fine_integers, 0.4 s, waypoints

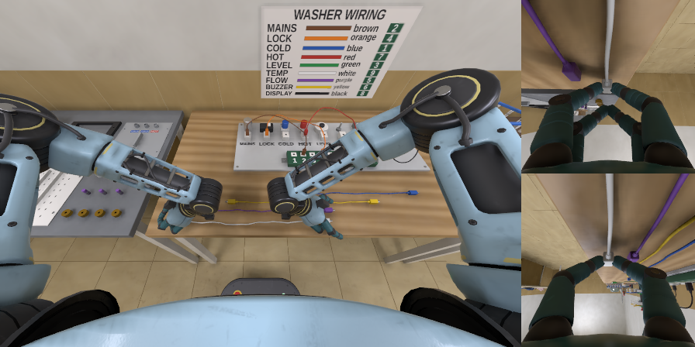R 328 -212 39, 0 -73 -69, 100 0 0, 8, tips 19 -11 130, 19 13 130, -19 54 133, -19 -57 132. L 328 288 39, 1 73 -69, -100 0 -1, 7, tips 19 10 130, 19 -13 130, -19 -5 130, -19 5 130. Base. Camera 128 0 561, 58 0 -81, -1 -100 0
32756,-21193,3938,17413,17432,-7479,782,1889,-1144,13044,1857,1258,13032,-1857,5435,13310,-1857,-5722,13232,32767,28752,3933,-17395,17368,7402,726,1854,1001,12996,1857,-1345,13024,-1857,-498,12986,-1857,457,12998,0,0,0

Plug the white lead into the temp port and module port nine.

32519,-21234,11617,20420,19173,-3938,0,1888,391,12390,1857,-1460,11493,-1857,5460,13308,-1857,-5771,13221,32825,28646,11611,-19949,19920,4103,0,1856,-1108,11890,1857,2255,10624,-1857,2622,10642,-1857,-2655,10661,-2,-3,-1
